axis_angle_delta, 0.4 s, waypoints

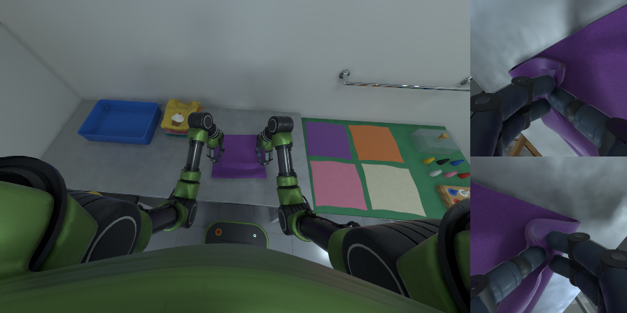R 459 -99 61, -45 -3 -89, -71 -59 38, 0, tips 0 -11 145, 12 7 147, -12 6 146. L 451 130 64, -45 -3 -89, 73 -58 -36, 0, tips 0 9 145, 12 -3 147, -12 -5 147. Base. Head 5 62. Camera 98 6 784, 46 4 -88, 9 -100 0

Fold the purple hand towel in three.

right position: 1.7 0.0 -1.9; rotation: -0.12 0.93 -0.33 2.6; gripper: 0.0; thumb: 0.0 1.8 -0.8; index: 0.0 -1.3 -0.6; middle: 0.0 -1.2 -0.5
left position: 2.0 0.2 -2.1; rotation: 0.02 0.93 0.36 2.5; thumb: 0.0 -1.7 -0.8; index: 0.0 1.2 -0.6; middle: 0.0 1.3 -0.6
base: 0.0 0.0 0.0
